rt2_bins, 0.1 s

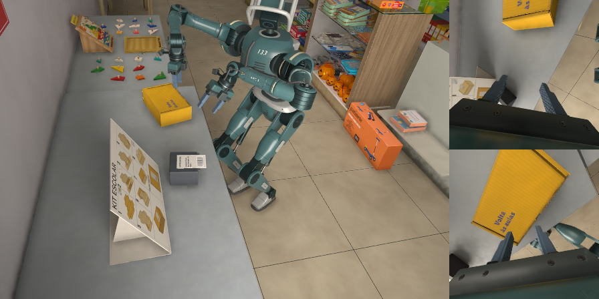R 444 -159 164, 0 0 -100, -79 -62 0, 45. L 450 100 171, 47 -24 -85, -82 24 -52, 68. Base. Camera 1166 1063 972, -50 -57 -65, -79 61 7

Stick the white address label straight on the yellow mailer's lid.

0 128 128 128 128 128 128 150 128 128 128 128 128 128 98 135 137 130
